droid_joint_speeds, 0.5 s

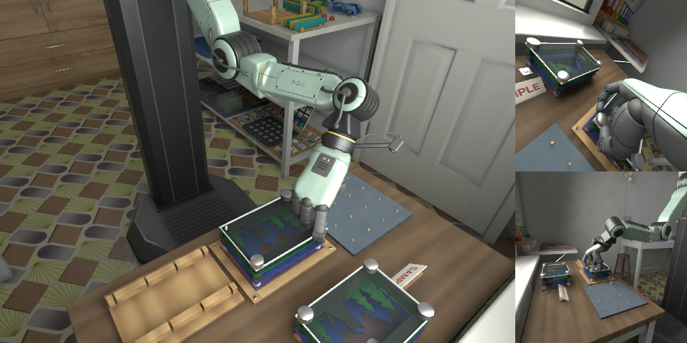R joints -10 34 63 -36 -91 79, 731 -8 788, 0 0 -100, 31 -95 0, 9, tips 10 36 128, 36 76 131, 8 53 81, -13 51 72. Torso joints 614. Base. Camera 1057 -388 1304, -65 45 -61, 57 82 1

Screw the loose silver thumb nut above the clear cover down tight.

[0.00, 0.00, 0.00, 0.00, 0.00, 0.00, 1.00, 0.021, 0.021, -0.005, -0.012, -0.024, -0.008, 0.000, 0.000, 0.002, 0.000, -0.002, 0.002, 0.000, 0.000, 0.000, 0.000]
